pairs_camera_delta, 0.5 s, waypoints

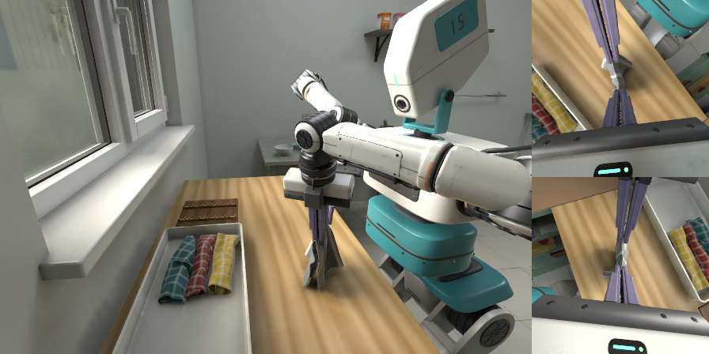R 150 106 705, -18 98 -10, -91 -13 39, 3. L 119 136 632, 12 83 55, 91 13 -39, 3. Base. Camera 485, -1 -94 -34

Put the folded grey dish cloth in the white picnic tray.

R: position x=-5 y=-22 z=-13 rotation rx=-0.2 ry=+0.2 rz=-0.1 grip=-3 | L: position x=-5 y=-22 z=-13 rotation rx=-0.1 ry=-1.8 rz=-0.7 grip=-3 | base forward=-1 left=+0 turn_left=+0.0
